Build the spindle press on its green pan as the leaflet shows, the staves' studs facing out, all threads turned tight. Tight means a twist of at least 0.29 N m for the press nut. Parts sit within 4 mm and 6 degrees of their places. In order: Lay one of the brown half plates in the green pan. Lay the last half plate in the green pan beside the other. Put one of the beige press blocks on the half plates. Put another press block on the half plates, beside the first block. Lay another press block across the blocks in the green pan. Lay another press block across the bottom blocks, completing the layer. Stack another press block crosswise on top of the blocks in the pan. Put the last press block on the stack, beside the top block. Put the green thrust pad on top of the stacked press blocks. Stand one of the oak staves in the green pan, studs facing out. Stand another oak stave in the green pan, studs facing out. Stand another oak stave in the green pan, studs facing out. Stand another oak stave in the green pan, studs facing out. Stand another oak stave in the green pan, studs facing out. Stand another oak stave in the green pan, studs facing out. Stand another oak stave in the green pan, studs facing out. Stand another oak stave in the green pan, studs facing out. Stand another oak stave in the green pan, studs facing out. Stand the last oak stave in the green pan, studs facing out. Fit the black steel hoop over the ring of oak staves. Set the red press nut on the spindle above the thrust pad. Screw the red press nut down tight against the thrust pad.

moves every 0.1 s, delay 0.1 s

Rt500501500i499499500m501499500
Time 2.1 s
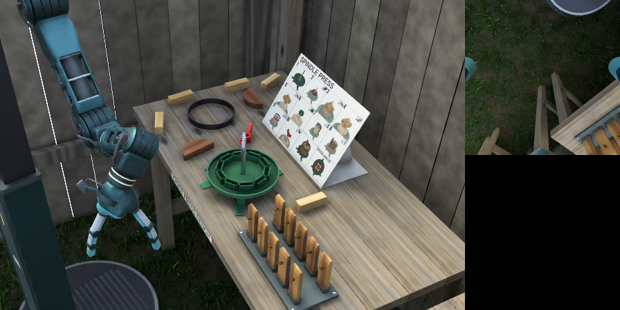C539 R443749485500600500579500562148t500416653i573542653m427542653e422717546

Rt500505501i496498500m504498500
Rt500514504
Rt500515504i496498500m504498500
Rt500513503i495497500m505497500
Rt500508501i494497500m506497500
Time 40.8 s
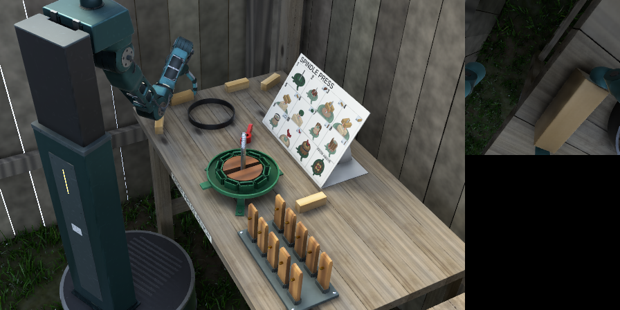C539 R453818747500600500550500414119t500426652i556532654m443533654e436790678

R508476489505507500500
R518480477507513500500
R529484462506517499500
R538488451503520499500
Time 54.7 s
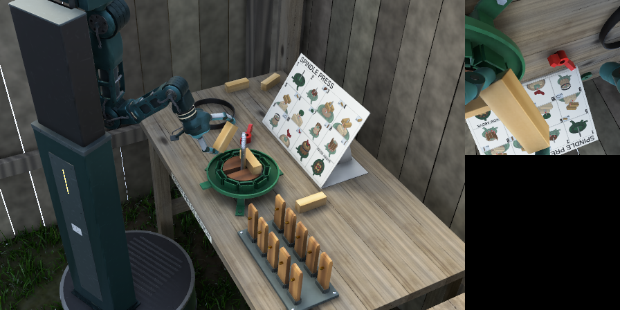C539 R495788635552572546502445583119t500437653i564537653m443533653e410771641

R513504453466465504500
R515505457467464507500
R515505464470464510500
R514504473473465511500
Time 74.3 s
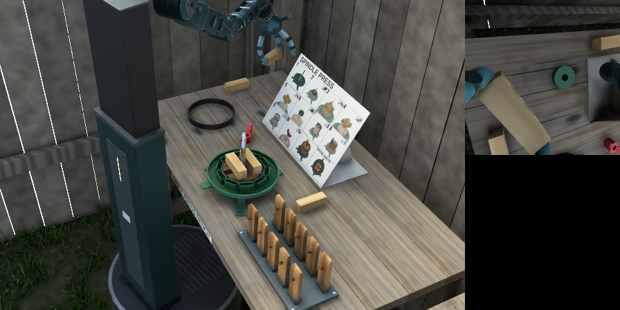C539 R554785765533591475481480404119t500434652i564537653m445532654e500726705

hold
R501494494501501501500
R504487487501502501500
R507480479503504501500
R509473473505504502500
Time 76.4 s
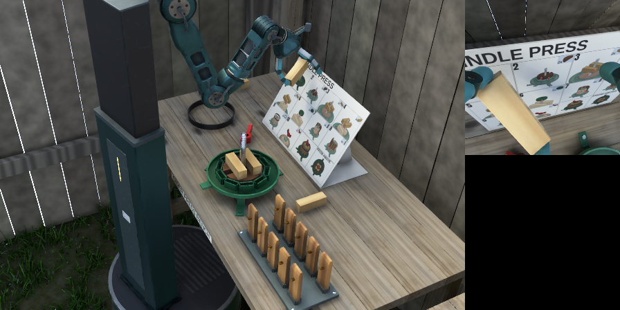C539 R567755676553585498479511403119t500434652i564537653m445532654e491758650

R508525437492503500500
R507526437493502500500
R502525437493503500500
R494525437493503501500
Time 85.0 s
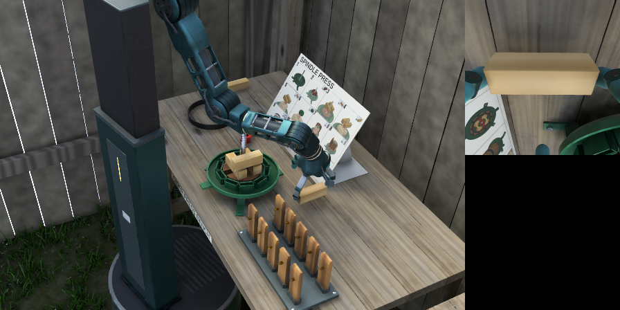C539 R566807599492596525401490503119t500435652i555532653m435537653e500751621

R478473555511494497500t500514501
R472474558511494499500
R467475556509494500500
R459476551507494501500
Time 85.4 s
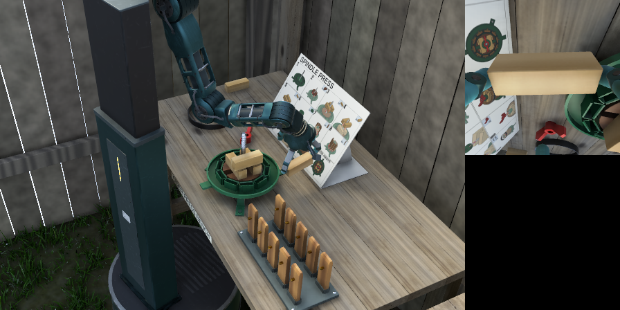C539 R556795621493593537400495494119t500438653i558534653m435537653e489757630

R452477545504493502500
R444478535501493504500
R439479523498494506500
R441484505495500507500
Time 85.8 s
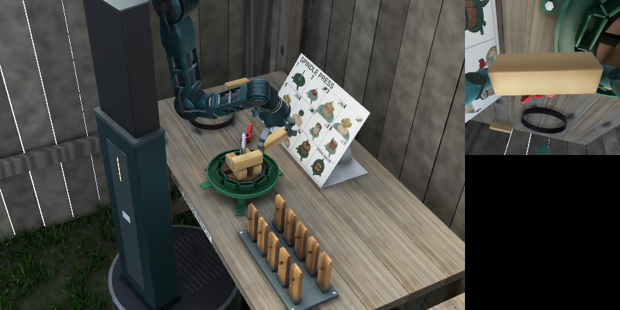C539 R534785638487591539401492485119t500439653i558534653m435537653e474761640

R447490489493507508500
R459497477493512507500
R472501471494513505500
R483503475494509501500
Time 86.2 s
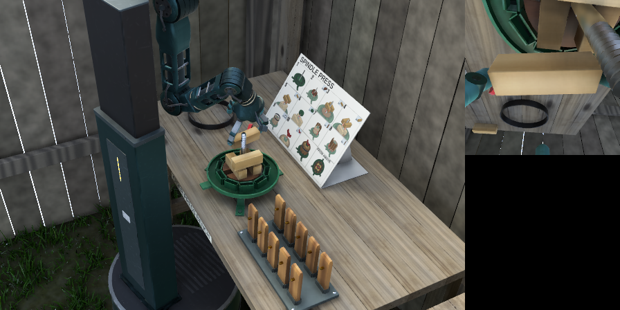C539 R513781633483593532401483498119t500439653i558534653m435537653e463762647

R489504482494505498500
R494506490494501497500
R497507495495498496500
R500505498
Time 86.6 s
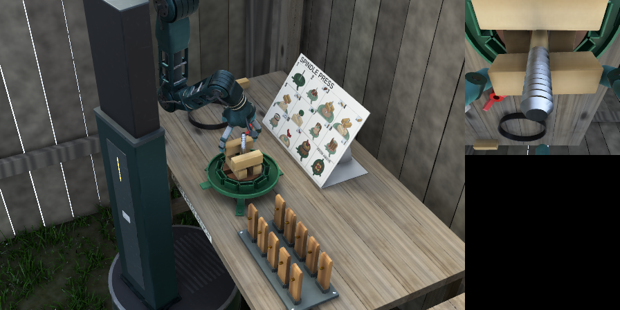C539 R509784626488596526401486505119t500439653i558534653m435537653e460761651

R500502500499499499500
hold
hold
R504500501498503500500
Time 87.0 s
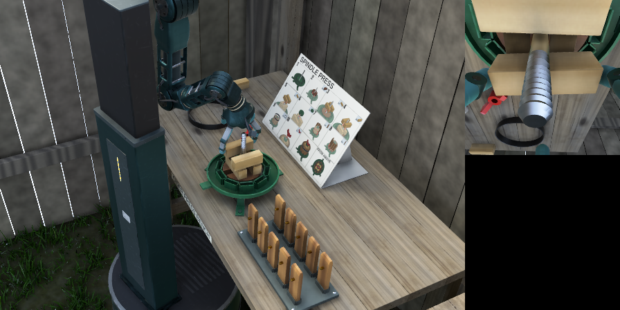C539 R509785626489597524401488503119t500439653i558534653m435537653e458761653

R507501503496506500500
R505504502497505499500
R501506501
R500507500
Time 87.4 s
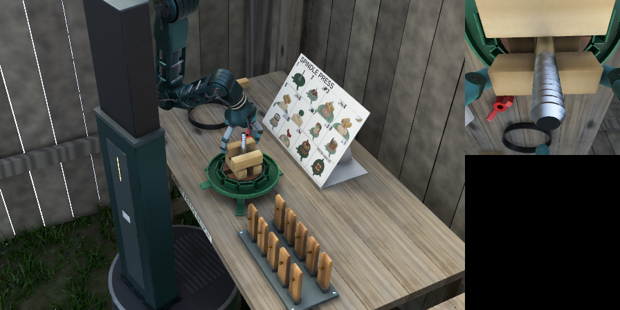C539 R511786627491597521401489510119t500439653i558534653m435537653e456761653

R500507500
R500506500
R500505500
hold
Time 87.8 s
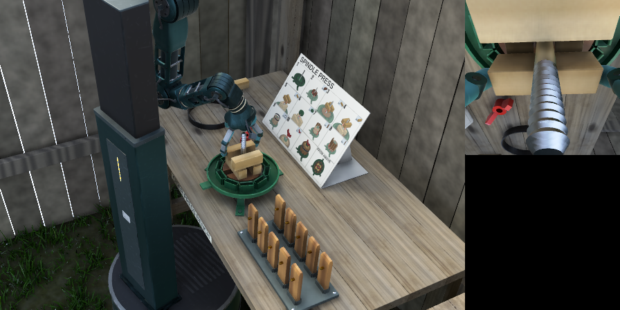C539 R511789627491597521401489510119t500439653i558534653m435537653e454760655

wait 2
Rt500496500i504502500
Ri505503500
Rt500496500
Rt500496500i505503499
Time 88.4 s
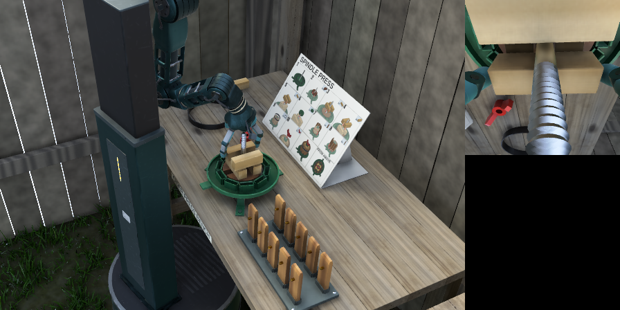C539 R511789627491597521401489510124t500435653i562536653m435537653e454760655

R500501500t500495500i503502500
Rt500495500i501501500
Rt500494500
Rt500495499
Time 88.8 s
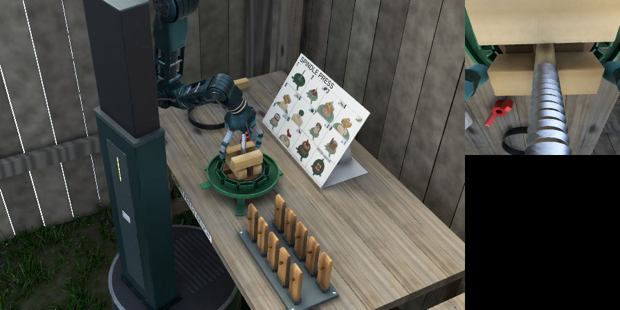C539 R511789627491597521401489510130t500430653i565538653m435537653e454760655

hold
hold
R500489500499500502500t500499500
R500481500498500503500
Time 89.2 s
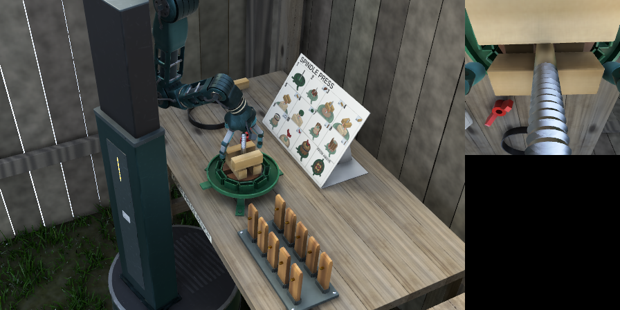C539 R511789627491597521401489510133t500426652i565537653m435537653e454760655

R500486500
hold
hold
hold
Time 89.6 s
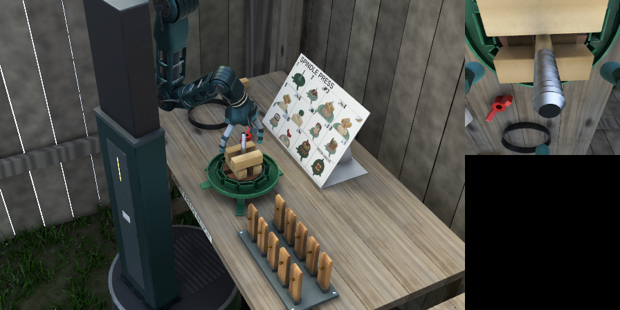C539 R511784627489597519401487510133t500425652i565537653m435537653e457761652

R503495503495497506500t500506500i496498500m504498500
R507491507489495512500t500512500i491495500m509495500
R513489513486492510500i490494500m510494500
R517490518486489505500t500508500i490495500m510494500
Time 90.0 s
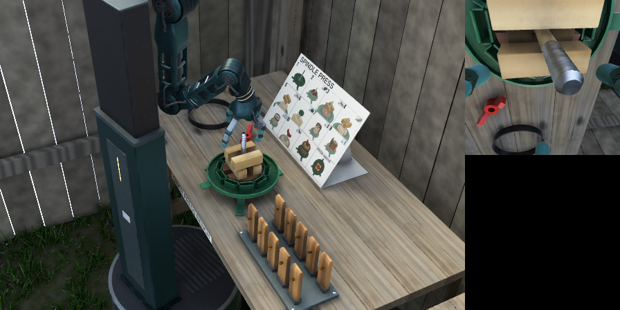C539 R513782628478597508403477507119t500433653i559534653m441534653e460761648

R520491523486483501500t500504500i490494500m510494500
R522492527485478499500t500504500i490494500m510494500
R523493530484471497500t500505500i490494500m510494500
R526494531482465497500t500507500i490494500m510494500
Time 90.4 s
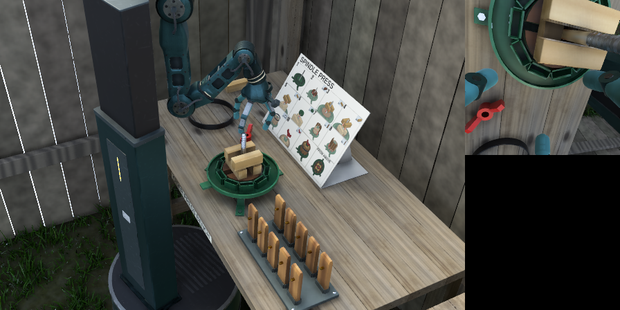C539 R522778638478596480404475486096t500440653i547527653m453527653e467762645

R528494530480461498500t500508500i490494500m510494500
R529493527477458500500t500509500i490494500m510494500
R530492524474458502500t500509500i489494500m511494500
R531490522472459503500t500512500i489494500m511494500
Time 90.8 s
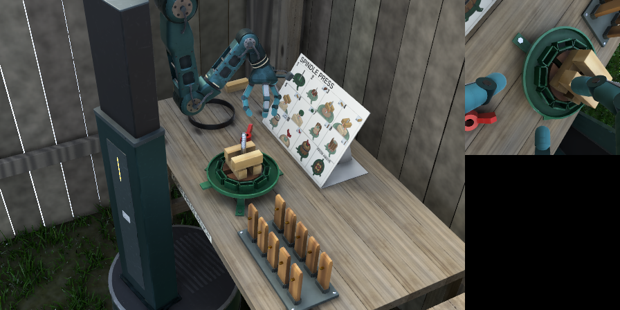C539 R534774649503583444426464443072t500450653i536521653m464521653e472761647

R532487521471460505500t500512500i489494500m510494500
R533485521469461507500t500512500i495497500m505497500
R534483523468462508500t500512500i496498500m504498500
R534481525467463509500t500502500i496498499m504498499
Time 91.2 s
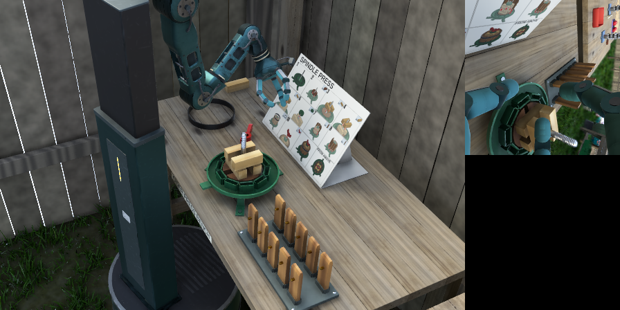C539 R549768658537553424468431436047t500464653i526515653m474515653e478760654

R533479527465465510500t500506498i489494496m511494496
R532478529463467510500t500504500i499500500m501500500
R531478531462469511500t500506499i496498499m504498499
R530477531461471513500t500510497i491495496m509495496
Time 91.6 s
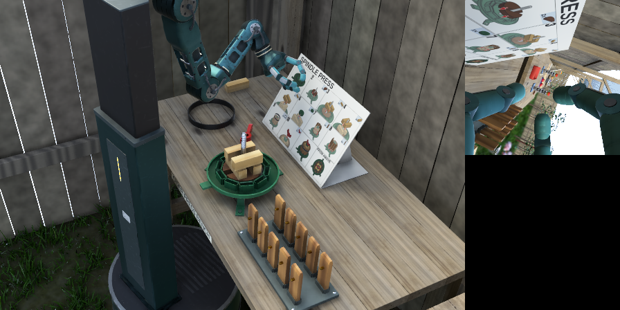C539 R564758670570522431505403474033t500471652i520512651m480511651e483758661

R528477531459474514500t500499501i502501501m497501501
R526478532458476516500t500499501i506503502m494503502
R524480532458478518500
R523482532458481520500
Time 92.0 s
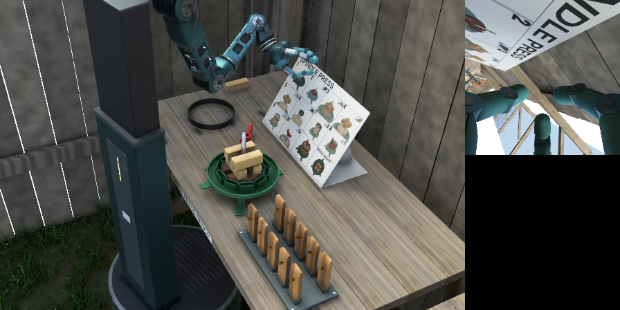C539 R576748684589504455524411539034t500473652i521512652m479512652e488755670

R523484533458483523500
R523486533459484525500
R522489533461485528500
R522490534462486531500
